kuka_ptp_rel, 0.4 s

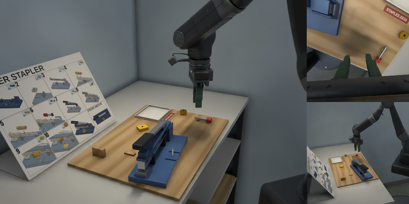R joints -23 36 90 0 54 -52, 521 129 968, 0 0 -100, 96 -26 0, 34. Torso joints 489. Base. Camera -324 558 1349, 88 -28 -38, -31 -95 -1

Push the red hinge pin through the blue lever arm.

PTP_REL {A1 7.22, A2 4.47, A3 -2.75, A4 0.16, A5 -1.67, A6 19.31}
